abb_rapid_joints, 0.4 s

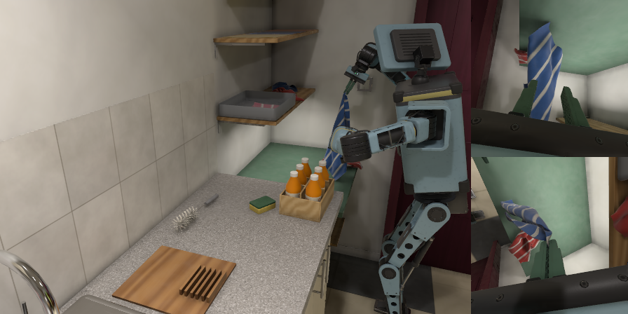R joints 139 42 -84 123 104 -96 -8, 373 -155 1272, 42 1 -91, 91 1 42, 2. L joints 97 56 -103 134 -117 25 5, 360 55 1026, 22 -79 -57, 97 19 13, 39. Torso joints 494. Base. Camera 99 1811 1659, 39 -85 -36, -91 -41 -2
T_ROB_R: MoveAbsJ [138.8,42.4,-84.0,123.3,103.7,-96.2,-8.3], vmax, fine, tool0;
T_ROB_R: g_MoveTo 1.9;
T_ROB_L: MoveAbsJ [97.4,55.8,-103.1,134.2,-116.9,24.7,5.3], vmax, fine, tool0;
T_ROB_L: g_MoveTo 39.2;
Set_torso [493.7];
Set_base [0.0,0.0,0.0];

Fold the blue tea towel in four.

T_ROB_R: g_MoveTo 4.4;
Set_base [0.1,0.0,0.0];
